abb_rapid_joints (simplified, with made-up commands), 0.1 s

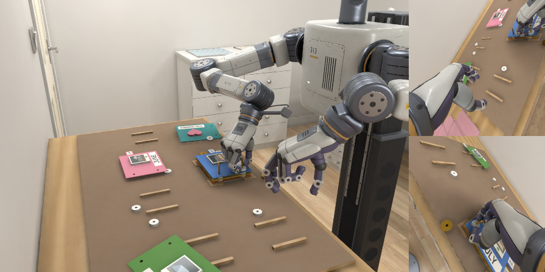R joints 72 22 -92 123 36 -80 74, 414 50 28, 0 0 -100, 87 50 0, 8, tips 18 29 106, 19 60 108, 6 44 65, -10 42 58, -22 41 53. L joints 88 92 -84 123 95 -57 -5, 440 350 147, 0 0 -100, -83 56 0, 58, tips 15 -10 124, 23 -83 125, 6 -83 125, -10 -40 66, -21 -39 60. Torso joints 671. Base. Camera 815 876 518, -31 -87 -39, -94 34 -2
T_ROB_R: MoveAbsJ [72.2,21.9,-92.4,123.2,36.0,-80.1,74.2], v10, fine, tool0;
T_ROB_R: g_MoveTo 8.2;
T_ROB_R: Set_thumb [17.6,28.9,106.4];
T_ROB_R: Set_index [18.7,60.1,108.0];
T_ROB_R: Set_middle [6.4,44.1,64.9];
T_ROB_R: Set_ring [-9.7,41.6,58.3];
T_ROB_R: Set_little [-21.6,41.2,52.8];
T_ROB_L: MoveAbsJ [88.0,92.1,-84.0,122.5,95.0,-56.6,-4.5], v10, fine, tool0;
T_ROB_L: g_MoveTo 57.9;
T_ROB_L: Set_thumb [14.7,-10.2,124.0];
T_ROB_L: Set_index [23.4,-82.9,125.0];
T_ROB_L: Set_middle [6.4,-83.4,125.1];
T_ROB_L: Set_ring [-9.6,-40.0,65.9];
T_ROB_L: Set_little [-21.4,-38.8,59.5];
Set_torso [670.5];
Set_base [0.0,0.0,0.0];

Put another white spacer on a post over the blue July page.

T_ROB_R: g_MoveTo 5.7;
T_ROB_R: Set_thumb [17.2,30.1,105.5];
T_ROB_R: Set_index [18.7,58.1,107.0];
T_ROB_R: Set_middle [6.4,44.1,64.4];
T_ROB_R: Set_ring [-9.7,41.2,58.2];
T_ROB_R: Set_little [-21.3,41.3,52.9];
T_ROB_L: g_MoveTo 58.1;
T_ROB_L: Set_thumb [14.5,-9.9,124.0];
T_ROB_L: Set_index [23.4,-83.1,125.0];
T_ROB_L: Set_middle [6.3,-83.9,125.1];
T_ROB_L: Set_ring [-9.6,-40.0,66.0];
T_ROB_L: Set_little [-20.9,-39.0,59.3];
Set_base [0.0,0.2,0.0];
